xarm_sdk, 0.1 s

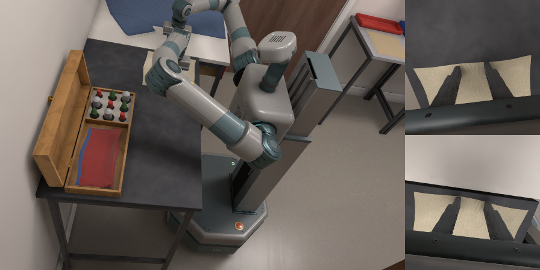R 390 -437 13, 0 0 -100, -100 0 0, 49. L 395 -210 13, 0 1 -100, 100 0 0, 49. Base. Camera 510 915 1054, -19 -62 -76, -97 2 23
right.set_servo_cartesian([389.6, -437.3, 13.2, -180.0, 0.2, -90.2])
right.set_gripper_position(327)
left.set_servo_cartesian([394.8, -209.8, 13.2, -180.0, -0.3, 89.8])
left.set_gripper_position(329)
base.move(0.0, 0.0, 0.0)

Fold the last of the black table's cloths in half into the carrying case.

right.set_servo_cartesian([389.3, -437.4, 11.1, -180.1, 0.3, -90.3])
right.set_gripper_position(274)
left.set_servo_cartesian([394.3, -209.0, 10.3, -179.9, -0.5, 89.8])
left.set_gripper_position(275)
base.move(0.1, 0.0, 0.0)
